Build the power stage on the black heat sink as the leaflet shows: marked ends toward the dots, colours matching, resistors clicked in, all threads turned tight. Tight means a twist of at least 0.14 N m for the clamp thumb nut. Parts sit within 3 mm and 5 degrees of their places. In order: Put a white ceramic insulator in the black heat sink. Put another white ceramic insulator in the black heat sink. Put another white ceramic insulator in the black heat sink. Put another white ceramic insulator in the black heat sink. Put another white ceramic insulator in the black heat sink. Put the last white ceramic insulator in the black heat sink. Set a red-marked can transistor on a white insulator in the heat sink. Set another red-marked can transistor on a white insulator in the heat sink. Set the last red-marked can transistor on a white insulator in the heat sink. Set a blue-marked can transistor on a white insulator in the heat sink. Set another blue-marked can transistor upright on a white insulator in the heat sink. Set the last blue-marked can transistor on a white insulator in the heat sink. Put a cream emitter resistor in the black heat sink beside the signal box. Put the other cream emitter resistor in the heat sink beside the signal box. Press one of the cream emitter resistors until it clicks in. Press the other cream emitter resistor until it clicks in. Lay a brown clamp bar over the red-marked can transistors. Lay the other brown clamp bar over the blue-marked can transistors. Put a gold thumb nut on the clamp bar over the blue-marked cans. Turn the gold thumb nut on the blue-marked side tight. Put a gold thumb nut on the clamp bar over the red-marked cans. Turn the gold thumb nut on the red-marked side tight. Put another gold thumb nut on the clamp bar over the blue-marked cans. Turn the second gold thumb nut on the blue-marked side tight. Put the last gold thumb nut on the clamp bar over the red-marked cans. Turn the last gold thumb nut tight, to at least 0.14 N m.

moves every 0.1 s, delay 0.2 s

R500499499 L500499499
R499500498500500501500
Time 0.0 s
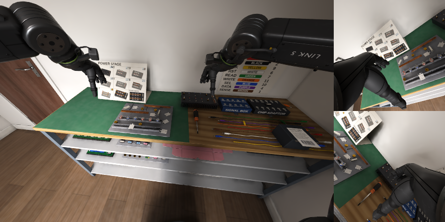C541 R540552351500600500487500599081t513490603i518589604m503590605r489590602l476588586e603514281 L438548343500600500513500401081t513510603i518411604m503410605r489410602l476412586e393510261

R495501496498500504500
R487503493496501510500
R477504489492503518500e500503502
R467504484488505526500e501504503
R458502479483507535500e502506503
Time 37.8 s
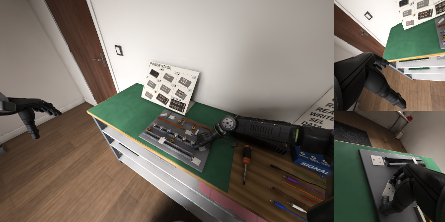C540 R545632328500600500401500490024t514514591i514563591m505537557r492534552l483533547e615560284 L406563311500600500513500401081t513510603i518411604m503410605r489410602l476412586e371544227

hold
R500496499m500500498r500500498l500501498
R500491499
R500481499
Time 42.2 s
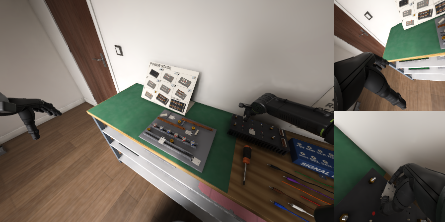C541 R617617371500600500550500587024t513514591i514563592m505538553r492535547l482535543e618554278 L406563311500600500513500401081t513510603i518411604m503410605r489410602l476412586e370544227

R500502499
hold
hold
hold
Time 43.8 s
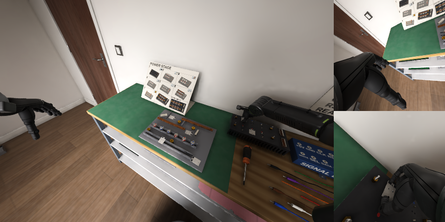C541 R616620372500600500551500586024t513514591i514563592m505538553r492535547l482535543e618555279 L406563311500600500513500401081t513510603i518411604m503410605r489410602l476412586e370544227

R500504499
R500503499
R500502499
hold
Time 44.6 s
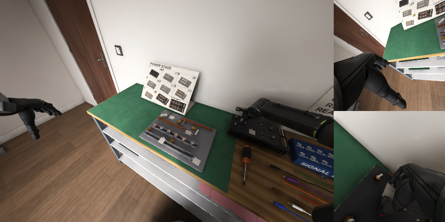C541 R616622372500600501551499586024t513514591i514563592m505538553r492535547l482535543e617556279 L406563311500600500513500401081t513510603i518411604m503410605r489410602l476412586e370544227

Rt500501500i500499500
Rt500499500i500501500
Rt499498500i500502500
Rt499497500i500503500
Rt499496500i500504500
Rt499496500i500504500
Ri500504500
Rt499497500i499501500
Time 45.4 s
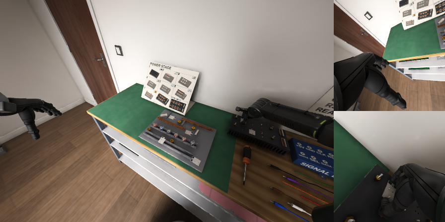C541 R616622372500600501551499586030t512510591i514567592m505538553r492535547l482535543e617556279 L406563311500600500513500401081t513510603i518411604m503410605r489410602l476412586e370544227

Rt501498500
Ri500499500
hold
R500498499t502499500
R500493499
R500485499
R500477499t500502500i500501500m500499503r500499503l500500502
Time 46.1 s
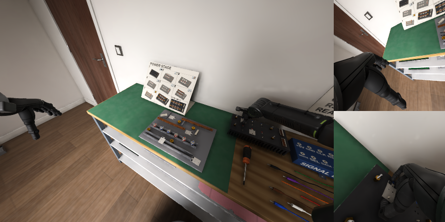C541 R616621372500600500551500586032t513508591i514568592m505538553r492535547l482535543e617556279 L406563311500600500513500401081t513510603i518411604m503410605r489410602l476412586e370544227

R492471500m500499506l500499503
R478469502i499500500m500499507r500498504l501498503
R461473505m500500505r500499505l500499504
R448482507m500500504e487491519
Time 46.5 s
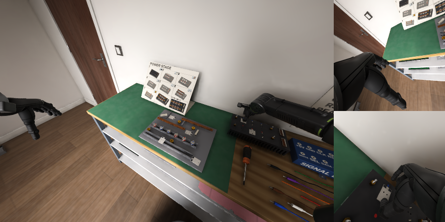C541 R614613372500600501551499586030t513510591i513569592m505536558r492534550l482533546e618554279 L406563311500600500513500401081t513510603i518411604m503410605r489410602l476412586e370544227

R440490509l500500503
R436495510
R434498509r500500501
R434499509
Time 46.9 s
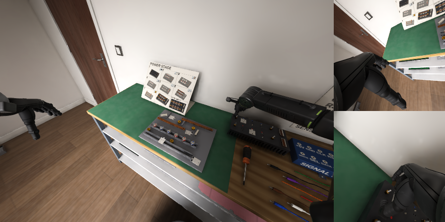C541 R595608375500600501551499586030t513510591i513568592m505536562r492533554l482533549e613551285 L406563311500600500513500401081t513510603i518411604m503410605r489410602l476412586e370544227

R434500509e470497532
R435499509e467496532
R434499509e463498533
R434499509e459494532
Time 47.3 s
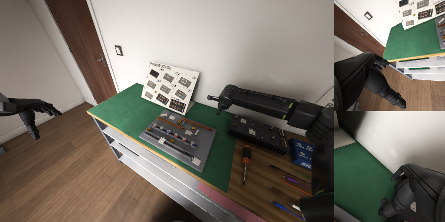C541 R573608379500600501551499586030t513510591i513568592m505536562r492533555l482533550e604550296 L406563311500600500513500401081t513510603i518411604m503410605r489410602l476412586e370544227

R434499509e455490531
R435499509e449484530
R435499509e445482527
R435498510500499500500e442485524
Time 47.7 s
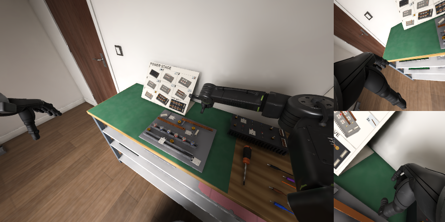C541 R550608382500600500551500586030t513510591i513568592m505536562r492533555l482533550e590548307 L406563311500600500513500401081t513510603i518411604m503410605r489410602l476412586e371544227

R435498510e442493520
R436499509e442502517
R436502509e440509514
R438508508e439513510
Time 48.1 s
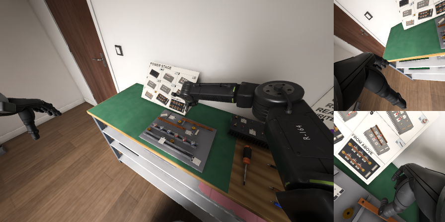C541 R529608386501600500550500587030t513510591i513568592m505536562r492533555l482533550e570544314 L406563311500600500513500401081t513510603i518411604m503410605r489410602l476412586e371544227

R447520507
R463535504
R479540502
R492536501
